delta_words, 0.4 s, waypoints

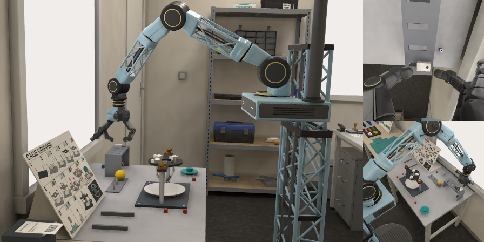R -307 437 2085, 0 100 0, -100 0 6, 46, tips 0 -35 158, 30 124 157, 0 34 160, -30 122 159. Base. Camera 574, 0 15 99, 100 -3 0

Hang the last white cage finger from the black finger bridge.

R right 1 down 24 tipaway 0 close 1t500499500i500500500m500500500r500503497 B500500500
